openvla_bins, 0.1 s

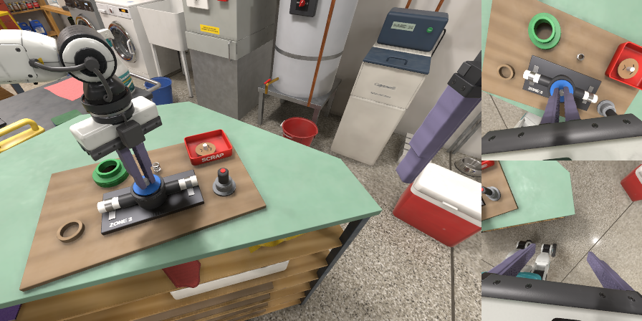R 279 16 276, 0 71 70, 100 5 -5, 128. L -207 41 484, 0 71 70, 64 -54 55, 11. Base. Camera 456, 0 -71 -70

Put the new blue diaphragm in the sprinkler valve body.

128 128 128 128 128 128 255 128 128 128 128 128 128 0 128 128 128
